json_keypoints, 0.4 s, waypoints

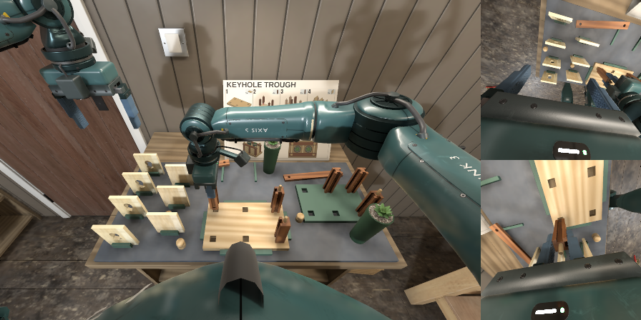R 421 76 136, 1 0 -100, -100 0 -1, 24. L 476 295 310, -1 0 -100, 0 -100 0, 110. Base. Head 0 45. Camera 111 0 555, 71 0 -71, 0 -100 0
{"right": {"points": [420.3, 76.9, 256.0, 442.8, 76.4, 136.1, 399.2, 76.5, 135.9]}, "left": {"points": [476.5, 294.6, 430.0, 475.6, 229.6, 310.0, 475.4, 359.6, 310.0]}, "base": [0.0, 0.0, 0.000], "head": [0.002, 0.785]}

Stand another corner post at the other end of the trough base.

{"right": {"points": [420.7, 75.8, 254.5, 431.5, 75.4, 134.6, 411.5, 75.5, 134.4]}, "left": {"points": [475.1, 294.8, 430.7, 475.2, 229.8, 310.7, 475.1, 359.8, 310.7]}, "base": [0.0, -0.1, 0.000]}
